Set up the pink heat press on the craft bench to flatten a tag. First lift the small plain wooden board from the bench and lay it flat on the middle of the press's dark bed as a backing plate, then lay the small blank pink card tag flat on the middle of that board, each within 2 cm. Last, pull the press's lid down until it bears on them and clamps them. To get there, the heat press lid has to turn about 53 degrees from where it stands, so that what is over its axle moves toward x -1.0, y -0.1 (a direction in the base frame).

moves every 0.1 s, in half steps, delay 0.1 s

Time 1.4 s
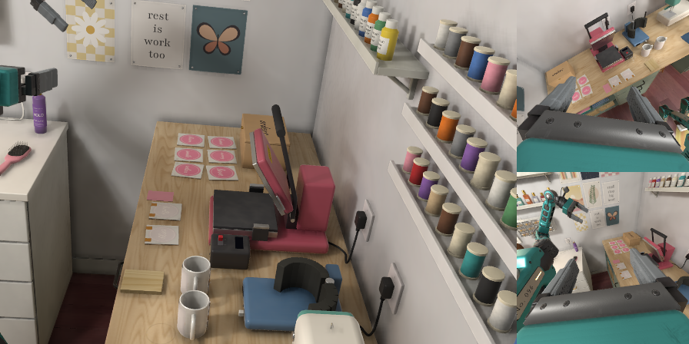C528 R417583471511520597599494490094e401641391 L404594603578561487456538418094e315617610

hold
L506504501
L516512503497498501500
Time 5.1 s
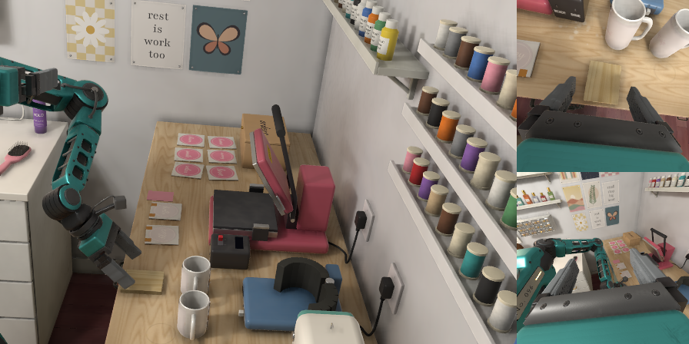C528 R417583471511520597599494490094e401640391 L455707511567574503505500400094e413638578

L500502500
hold
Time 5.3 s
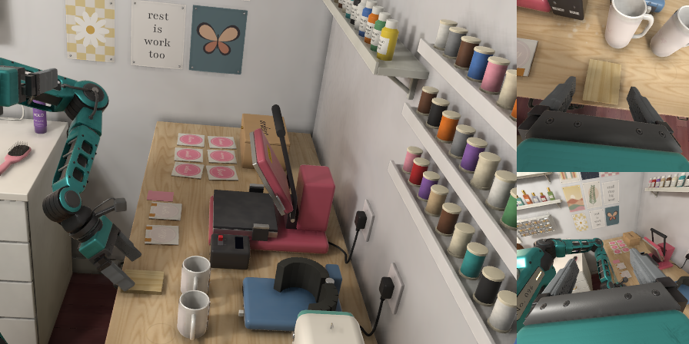C528 R417583471511520597599494490094e401641391 L455707511567574503504500400094e413638577

hold
hold
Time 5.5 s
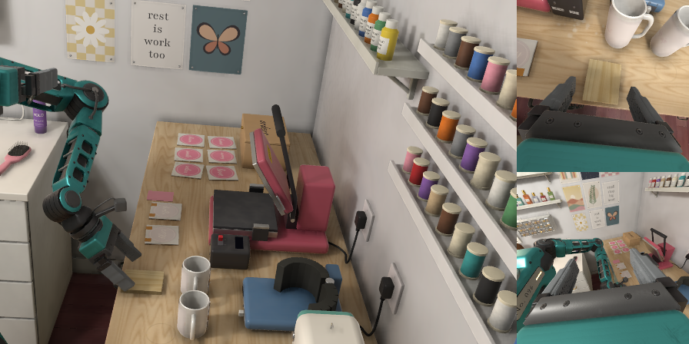C528 R417583471511520597599494490094e401640391 L455707511567574503504500400094e413638577

L500504500
L500508500e502498495
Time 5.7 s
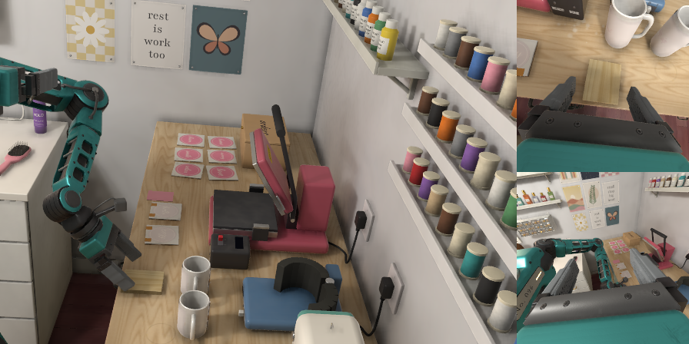C528 R417583471511520597599494490094e401641391 L455707511567574503504500400094e413638577

L500508500e505496493
L502508501e505496493
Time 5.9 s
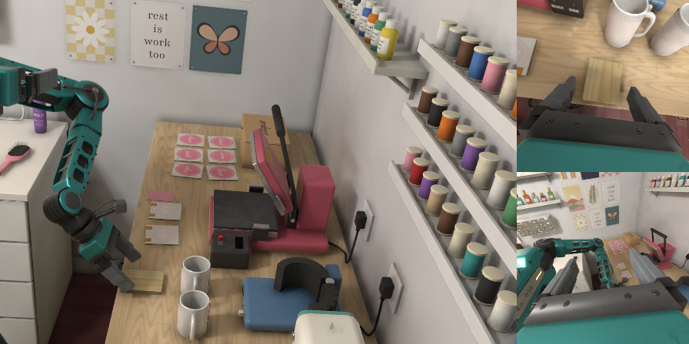C528 R417583471511520597599494490094e401640391 L455708511567574503504500400094e413638577

L500508500e502500495
L501508498500498500500e505496493
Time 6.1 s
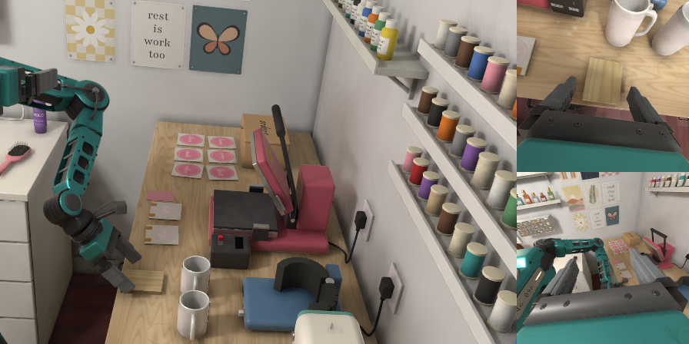C528 R417583471511520597599494490094e401641391 L455709511567574503504500400094e414637576

L500510500e506496492
L500510500e504496495
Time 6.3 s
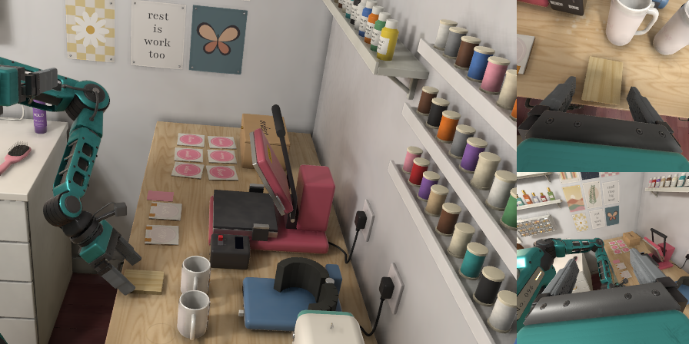C528 R417583471511520597599494490094e401640391 L455710511567574503505500400094e415637575

L500510500e504496495
L500510500e505496493
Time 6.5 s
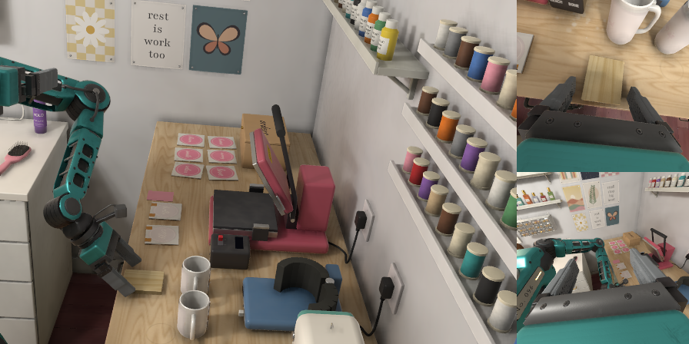C528 R417583471511520597599494490094e401640391 L455712511567574504505500400094e415637575

L500510500e505494493
L500510500e505494493
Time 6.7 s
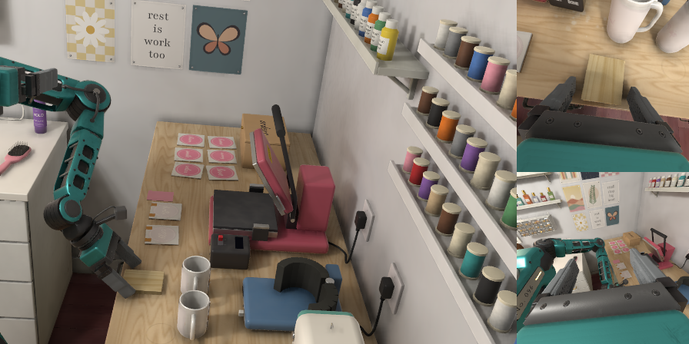C528 R417583471511520597599494490094e401641391 L455713511567574504505500400094e416636574

L500500500
hold
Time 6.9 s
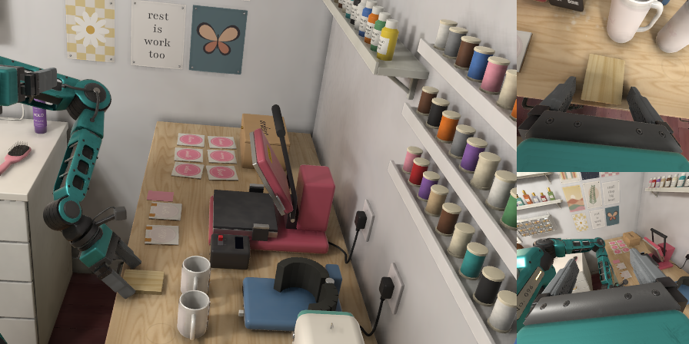C528 R417583471511520597599494490094e401640391 L455713511567574504505500400094e416635573

hold
hold
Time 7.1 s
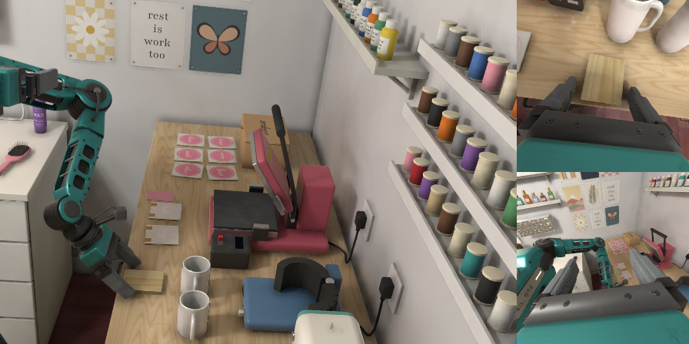C528 R417583471511520597599494490094e401641391 L455713511567574504505500400094e416635573

hold
hold
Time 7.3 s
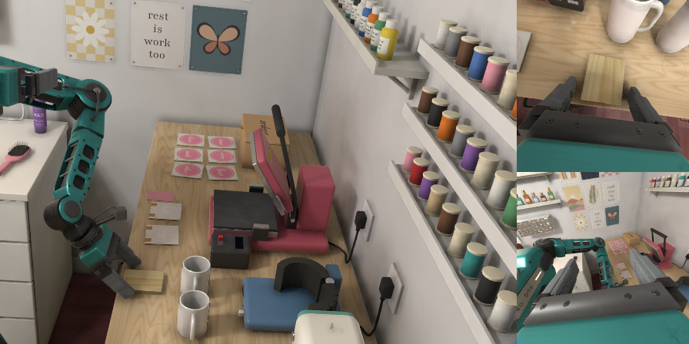C528 R417583471511520597599494490094e401641391 L455713511567574504505500400094e416635573

hold
L500502500
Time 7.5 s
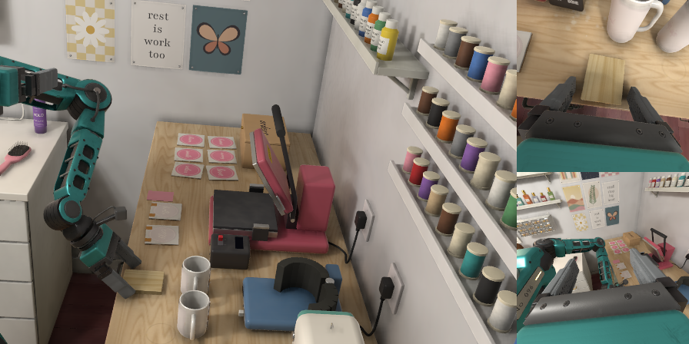C528 R417583471511520597599494490094e401640391 L455713511567574504505500400094e416635573

L500506500500502500500
L500510500
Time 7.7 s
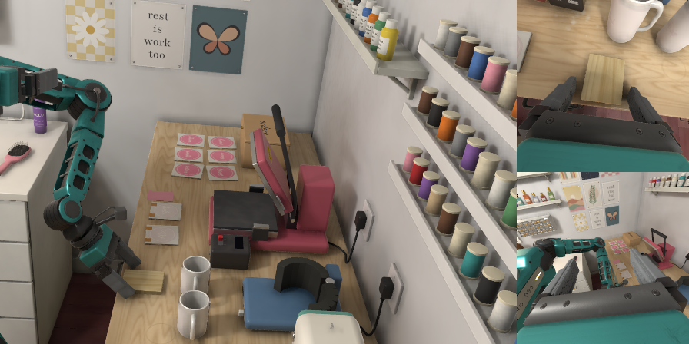C528 R417583471511520597599494490094e401640391 L455713511567574503505500400094e416635573

L499514502e502500495
L500500500e499500502
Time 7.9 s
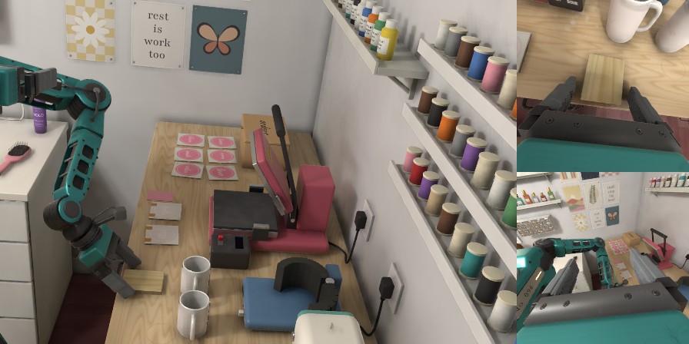C528 R417583471511520597599494490094e401640391 L455713511567574503505500400094e416635573

Le498502504
hold
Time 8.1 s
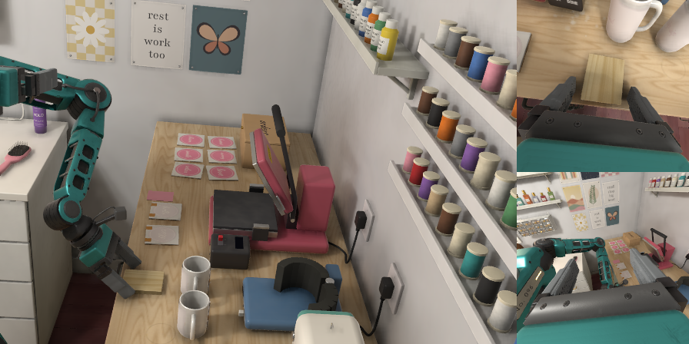C528 R417583471511520597599494490094e401641391 L455713511567574503505500400094e416635573

hold
hold
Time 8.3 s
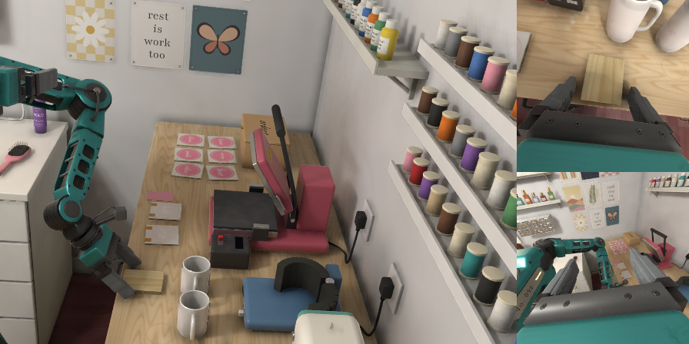C528 R417583471511520597599494490094e401641391 L455713511567574503505500400094e416635573

hold
L500500500500500500460
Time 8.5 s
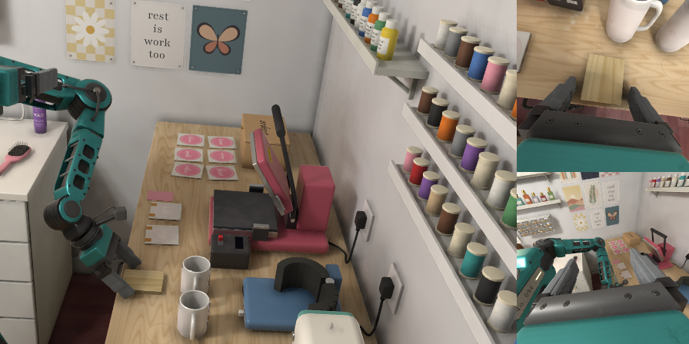C528 R417583471511520597599494490094e401640391 L455713511567574503504500400094e416635573

L500500500499500502460
L500500500499500502460
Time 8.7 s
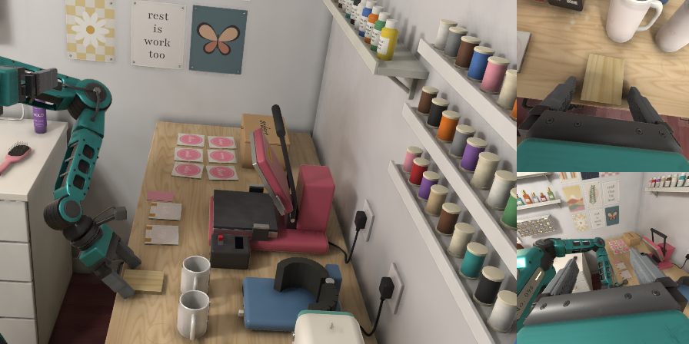C528 R417583471511520597599494490094e401640391 L455713511567574503504500400093e416635573

L500500500500500500460
L500500500501500498460
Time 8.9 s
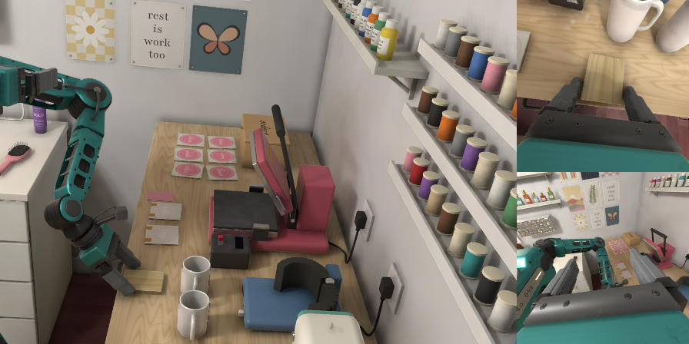C528 R417583471511520597599494490094e401640391 L455713511566575503504500400075e416635573

L500500500500500500460
L500500500500500500490
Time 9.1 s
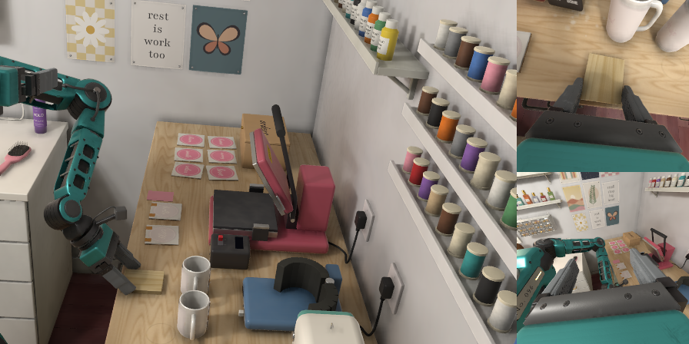C528 R417583471511520597599494490094e401641391 L455713511567574503504500400070e416635573

L500500500500500500490
L500494500500500500490
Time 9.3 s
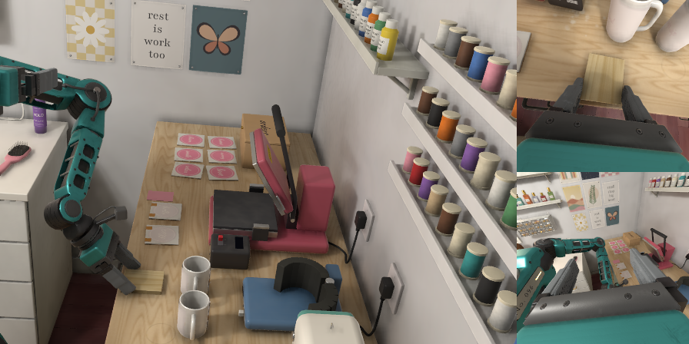C528 R417583471511520597599494490094e401641391 L455713511567574503505500400070e416635573

L500482500
L502458505
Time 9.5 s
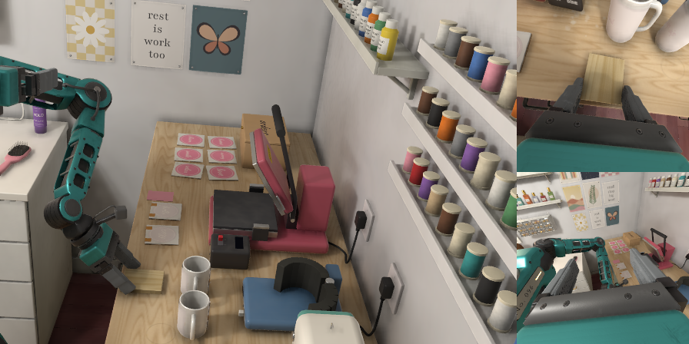C528 R417583471511520597599494490094e401641391 L455712511566575503505500400070e416635574

L507434514
L516430533
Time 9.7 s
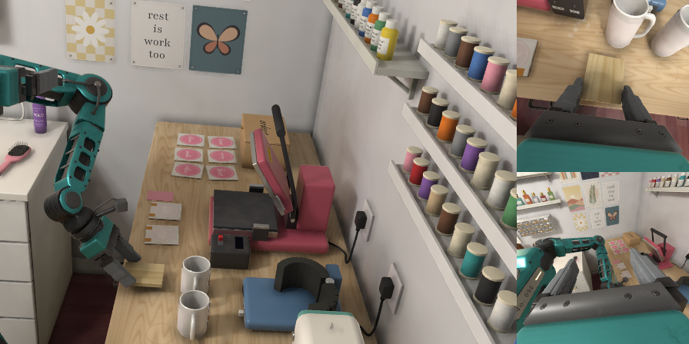C528 R417583471511520597599494490094e401641391 L455706512566575503504500400070e416632575

L529444563e480446557
L539462585
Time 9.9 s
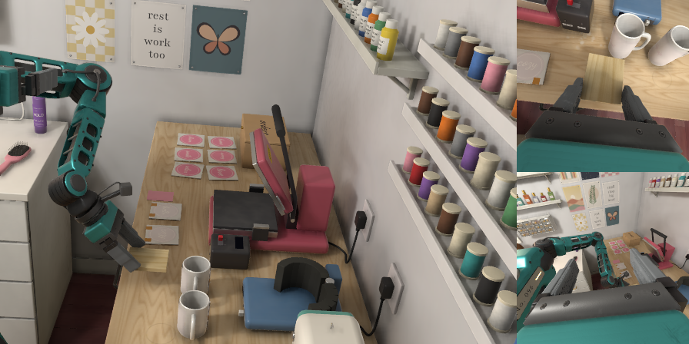C528 R417583471511519597599494490094e401641391 L458698517567575503504500400070e415628580

L544474594
L542480597500498500500
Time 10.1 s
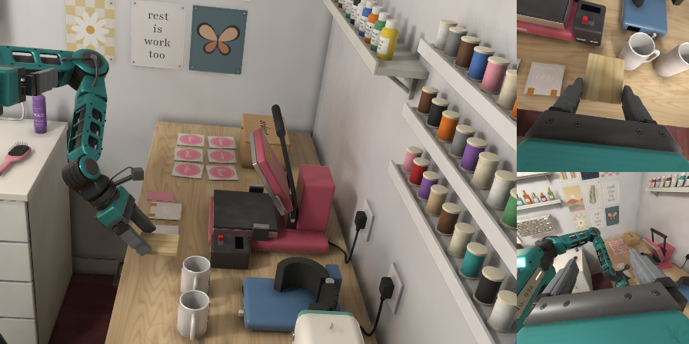C528 R417583471511519597599494490094e401640391 L462695527566575503504500400070e412622587

L545482596e454470554
L543482595e459470543
